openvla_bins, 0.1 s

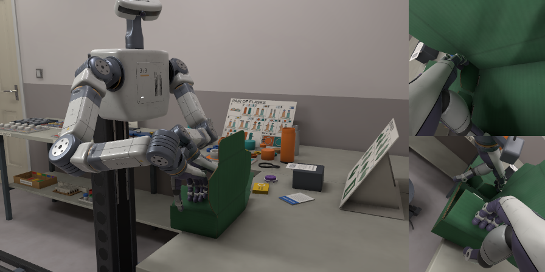R -50 185 996, 6 95 29, 49 -28 83, 42, tips 15 17 124, 21 73 125, 4 75 125, -12 77 122, -28 79 109. L 28 193 1169, 6 98 20, -99 8 -7, 96, tips 15 37 105, 21 -130 107, 4 -131 108, -13 -131 104, -31 -125 83. Base. Camera 1280, 0 -98 -20

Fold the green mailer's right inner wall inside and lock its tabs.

129 131 131 123 127 130 123 128 128 128 128 129 128 128 128 129 128 128 128 128 128 128 128 128 128 128 128 128 255 128 128 128 128 128 128 128 128 128 128 128 128 128 128 128 128 128 128
